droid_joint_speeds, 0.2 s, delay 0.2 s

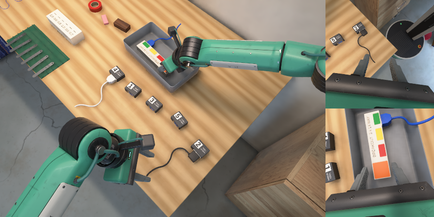R joints 99 41 -122 72 -93 41 37, 810 -359 53, 50 2 -86, 1 -100 -2, 58. L joints 93 20 -84 90 -60 85 -68, 525 -40 218, -37 -34 -87, -67 74 -1, 50. Torso joints 575. Camera 427 7 799, 30 -28 -91, -65 -76 2

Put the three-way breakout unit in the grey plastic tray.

[0.28, 0.04, -0.02, 0.07, 0.17, 0.21, -0.10, 0.48, 0.01, 0.00, 0.00, -0.01, 0.01, 0.01, 0.00, 0.55, -0.006]
